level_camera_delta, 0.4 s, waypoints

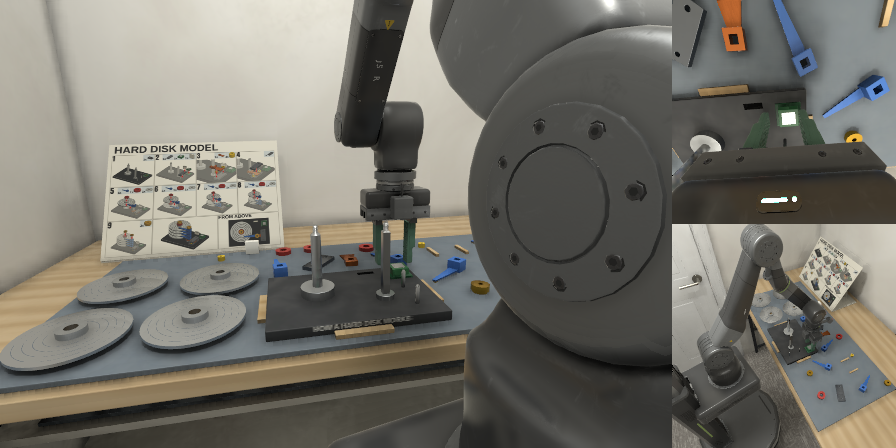R 97 204 568, 0 100 0, 99 0 17, 42. Base. Camera 261, -1 24 97, 100 3 0

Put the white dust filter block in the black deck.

R373472577500503499500 B500500500
